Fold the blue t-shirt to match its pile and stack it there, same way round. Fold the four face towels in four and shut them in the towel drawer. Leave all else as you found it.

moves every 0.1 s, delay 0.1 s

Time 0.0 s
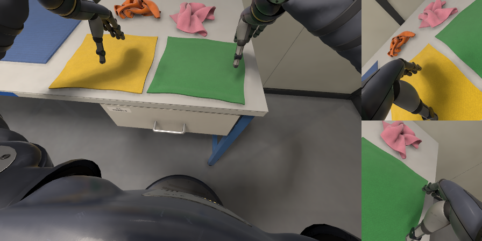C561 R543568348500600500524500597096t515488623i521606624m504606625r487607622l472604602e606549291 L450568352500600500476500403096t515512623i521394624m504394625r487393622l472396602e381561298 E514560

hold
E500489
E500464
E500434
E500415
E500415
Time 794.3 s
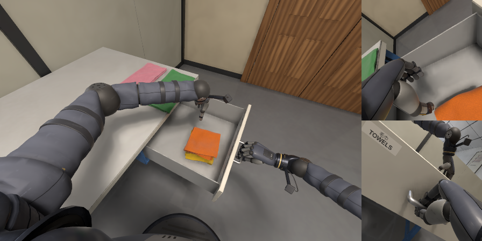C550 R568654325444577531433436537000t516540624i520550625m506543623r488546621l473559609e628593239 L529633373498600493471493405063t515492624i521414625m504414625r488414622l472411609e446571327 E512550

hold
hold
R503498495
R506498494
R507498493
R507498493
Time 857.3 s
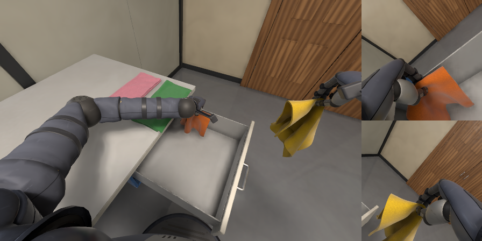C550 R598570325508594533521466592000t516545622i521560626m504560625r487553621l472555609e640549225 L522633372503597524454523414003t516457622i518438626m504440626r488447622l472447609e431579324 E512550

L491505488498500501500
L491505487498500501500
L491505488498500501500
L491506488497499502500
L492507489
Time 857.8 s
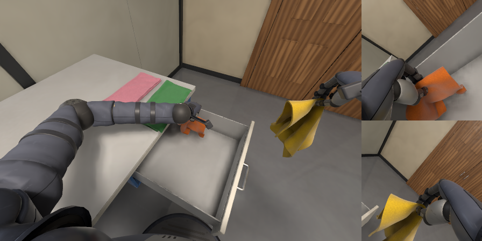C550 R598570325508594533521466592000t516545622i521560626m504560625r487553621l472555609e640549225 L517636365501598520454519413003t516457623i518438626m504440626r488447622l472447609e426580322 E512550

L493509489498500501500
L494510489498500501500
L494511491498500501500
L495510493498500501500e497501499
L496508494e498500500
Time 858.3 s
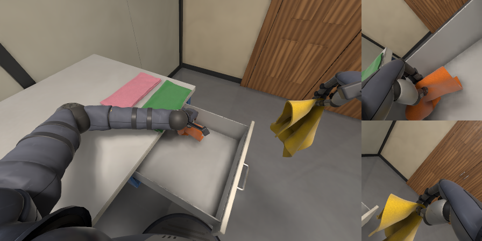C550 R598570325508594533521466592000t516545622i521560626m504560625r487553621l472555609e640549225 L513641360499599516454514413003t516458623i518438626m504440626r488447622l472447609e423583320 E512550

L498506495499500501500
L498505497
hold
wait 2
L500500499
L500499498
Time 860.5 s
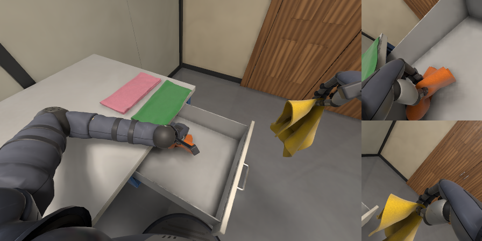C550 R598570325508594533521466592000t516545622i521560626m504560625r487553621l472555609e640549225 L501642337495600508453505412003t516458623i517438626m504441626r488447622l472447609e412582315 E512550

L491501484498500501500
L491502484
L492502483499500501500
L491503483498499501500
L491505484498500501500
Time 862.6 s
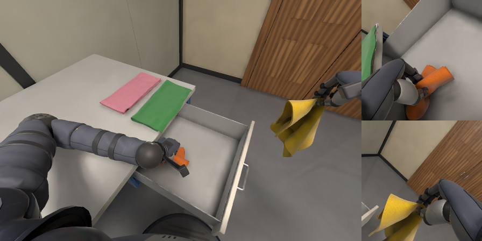C550 R598570325508594533521466592000t516545622i521560626m504560625r487553621l472555609e640549225 L492641318492600501453497412003t516458623i517439626m504441626r488447622l472447609e404583311 E512550

L504481501
L505481502498500500500e504490507
L505482502e504488508
L504481502499500499500
L504482502498500499500
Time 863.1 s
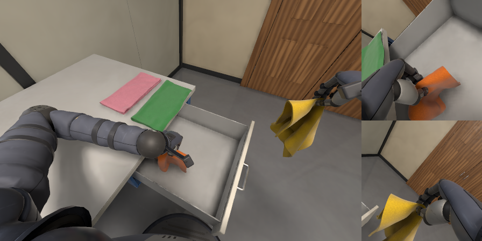C550 R598570325508594533521466592000t516545622i521560626m504560625r487553621l472555609e640549225 L495631319492600498453494412003t516458623i517439626m504441626r488447622l472447609e407578314 E512550

L504482502498499500500
L505482503498499500500
L505484502
L504487502499500500500
L503490501
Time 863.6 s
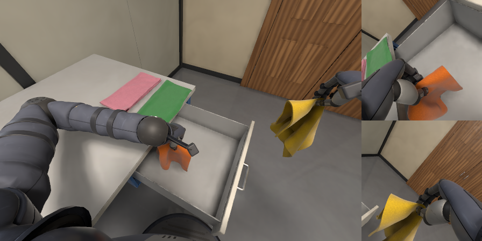C550 R598570325508594533521466592000t516545622i521560626m504560625r487553621l472555609e640549225 L497622320493600495453492412003t516458623i517439626m504441626r488447622l472447609e409574317 E512550

L501494501
L501496501
hold
L500500500
hold
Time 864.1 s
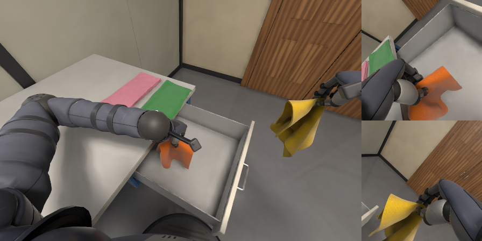C550 R598570325508594533521466592000t516545622i521560626m504560625r487553621l472555609e640549225 L498618321493600494453492412003t516458623i517439626m504441626r488447622l472447609e410572318 E512550

hold
hold
hold
hold
hold
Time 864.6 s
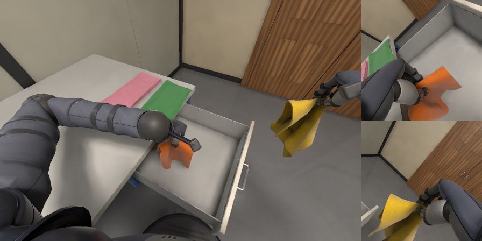C550 R598570325508594533521466592000t516545622i521560626m504560625r487553621l472555609e640549225 L498619321493600494453492412003t516458623i517439626m504441626r488447622l472447609e410573318 E512550

hold
hold
hold
hold
hold
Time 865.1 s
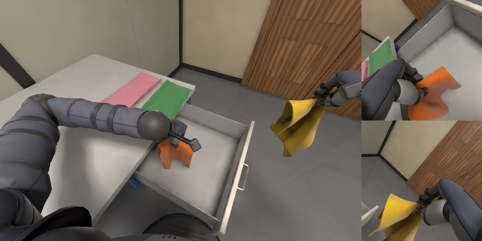C550 R598570325508594533521466592000t516545622i521560626m504560625r487553621l472555609e640549225 L498619321493600494453492412003t516458623i517439626m504441626r488447622l472447609e410573318 E512550

hold
hold
hold
hold
hold
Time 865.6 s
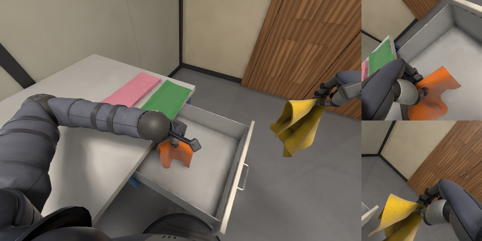C550 R598570325508594533521466592000t516545622i521560626m504560625r487553621l472555609e640549225 L498619321493600494453492412003t516458623i517439626m504441626r488447622l472447609e410573318 E512550

hold
hold
hold
hold
L500500500498500500500
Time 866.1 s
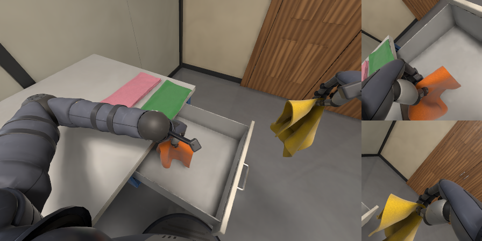C550 R598570325508594533521466592000t516545622i521560626m504560625r487553621l472555609e640549225 L498619321493600494453492412003t516458623i517439626m504441626r488447622l472447609e410573318 E512550

L500500500497500501500
L500500502495500503500
L501501502494500504500
L501502503492500504500r500501500
L501502503491500505500
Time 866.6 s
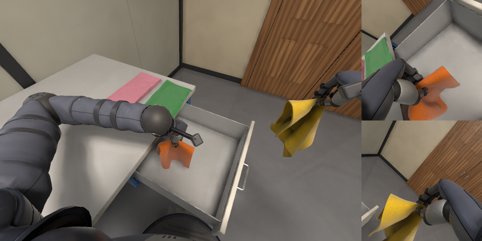C550 R598570325508594533521466592000t516545622i521560626m504560625r487553621l472555609e640549225 L498619321489599488454484413004t516459623i517439626m504441626r488448622l472447609e412572319 E512550

L501503504491500506500
L501504505491501506500
L501506506491501506500t503472486e509496505
L501507507491500506500
L500510508491500506500
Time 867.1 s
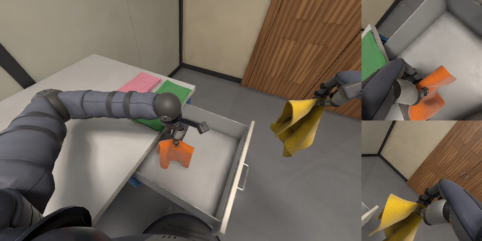C550 R598570325508594533521466592000t516545622i521560626m504560625r487553621l472555609e640549225 L498621323479593471456464418004t516459623i517439626m504442626r488448622l472447609e416571321 E512550

L500513509492501507500
L500514509493501506500
L500514510493501505500
L501514510494500504500
L503513511496500503500
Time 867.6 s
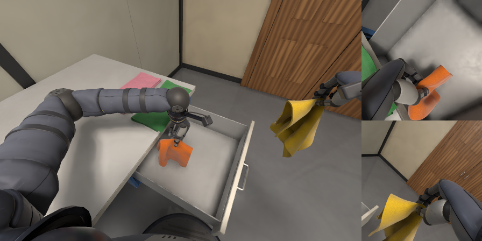C550 R598570325508594533521466592000t516545622i521560626m504560625r487553621l472555609e640549225 L498628327468585457460447425004t517460624i517440626m504442625r488448622l472447609e422572323 E512550

L504512512496500502500
L504511512496500502500
L504510512497500502500
L505510512
L506509512499500501500
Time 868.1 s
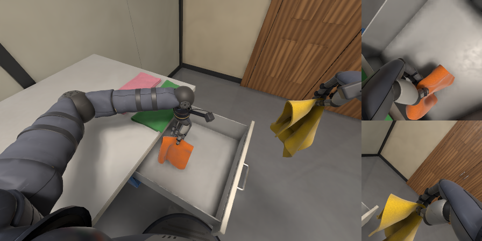C550 R598570325508594533521466592000t516545622i521560626m504560625r487553621l472555609e640549225 L500634334464579451462439430004t517460624i517440626m504442625r488448622l472447609e428575324 E512550

L506509513
L506508513
L506508512501500499500
L506507512
L506507513502500500500
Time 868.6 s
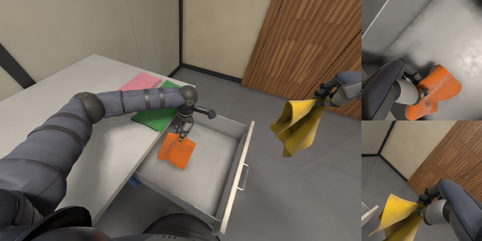C550 R598570325508594533521466592000t516545622i521560626m504560625r487553621l472555609e640549225 L503639340464579450462439430004t517460624i517440626m504442625r488448622l472447609e434577325 E512550

L507507513502500499500
L507507513
L506507513501500499500
L507508512502500499500
L506508511503500499500e508499501
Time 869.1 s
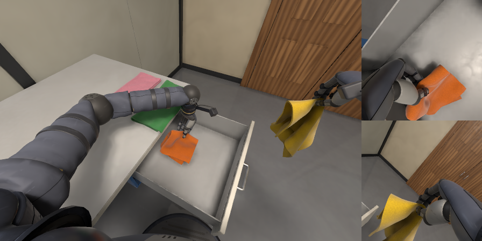C550 R598570325508594533521466592000t516545622i521560626m504560625r487553621l472555609e640549225 L507643348465580452462441429004t517460624i517440626m504442625r488448622l472447609e439578325 E512550

L506508511503500499500
L506508512504499498500
L506509511504500498500
L505508509504500498500
L504506508503500498500m501510496
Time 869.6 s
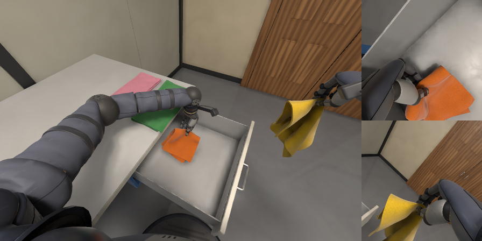C550 R598570325508594533521466592000t516545622i521560626m504560625r487553621l472555609e640549225 L510648354467584457460446426004t517460624i517440626m504442625r488448622l472447609e444579325 E512550

L503504506503500498500
L502503504
L501502502r500501500
hold
hold
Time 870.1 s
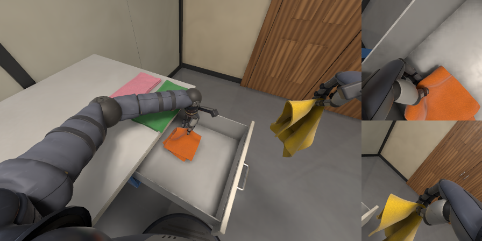C550 R598570325508594533521466592000t516545622i521560626m504560625r487553621l472555609e640549225 L512651357469586460459450424004t517460624i517440626m504442626r488448622l472447609e445580325 E512550

hold
L500501501501500500500
L501502502
L502505502502500499500
L502507503503500499500
L502508505503500498500
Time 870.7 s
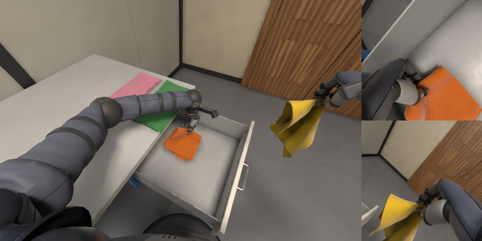C550 R598570325508594533521466592000t516545622i521560626m504560625r487553621l472555609e640549225 L513652358470587462459452423004t517460624i517440626m504442626r487448622l472447609e445581325 E512550

L503509505503500498500
L502509505503500499500
L502507504503500499500
L502505503
L501504502501500499500
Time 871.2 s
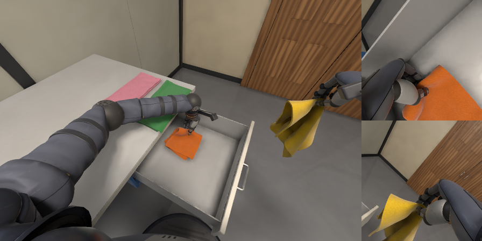C550 R598570325508594533521466592000t516545622i521560626m504560625r487553621l472555609e640549225 L514657361472590467457457420004t517459623i517440626m504442626r487448622l472447609e446583324 E512550

hold
hold
hold
L500500502t502474488i502520493m500509496
L501501503501500500500t500486494i502512496m500505497r500496500l500496500
L502501503t499501500i502504499m500500499r500493500l501494500
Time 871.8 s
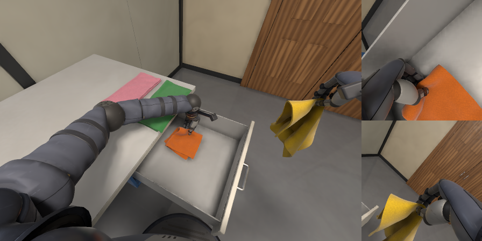C550 R598570325508594533521466592000t516545622i521560626m504560625r487553621l472555609e640549225 L514658362472590467457458420004t517460624i518440626m504442626r487448622l472446609e447584324 E512550

L502502502501500499500t498507501i503501499m500498499r500493499l500494500
L502501503t498509501i502498499m500497499r500491499l500494500
L501501503t498507500i502499498r500495500l500495500
L502501503502500499500t498508500i501495499m501495500r500495500l500493500
L502500503503500499500t499505500i500496500m500497500r500497500
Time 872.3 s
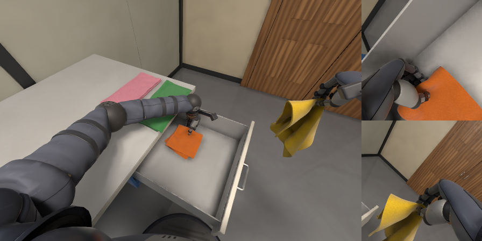C550 R598570325508594533521466592000t516545622i521560626m504560625r487553621l472555609e640549225 L515658364473591468457459420017t515470624i522438625m504438625r487437621l473437609e448584324 E512550

L501500503503500499500i499495501m500496500r500496500l500495500
L501500503503500498500t500503500i499496501m500496500r500495500l500495500
L502501503502500498500i500496500m500496500
L502500503503500498500t501503500i500497500m500497500r500496500l500496500
L501498503505500498500m500498500
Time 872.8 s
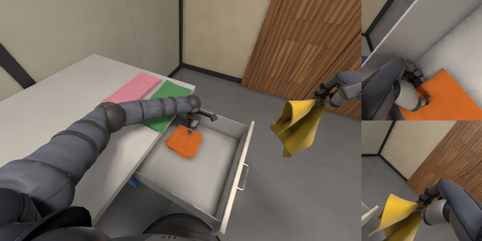C550 R598570325508594533521466592000t516545622i521560626m504560625r487553621l472555609e640549225 L517659366476593473456465418029t514475625i521431625m504431625r487431621l472429609e447585323 E512550

L500495502507500497500t500502500i500498500m500498500r500498500l500498500
L500494502508500496500
L501493501508500495500t500503500i500497500m500497500r500497500l500497500e487497501
L500485500507500496500e486492502
L499475498506500497500t500504500i500497500m500497500r500497500l500496500
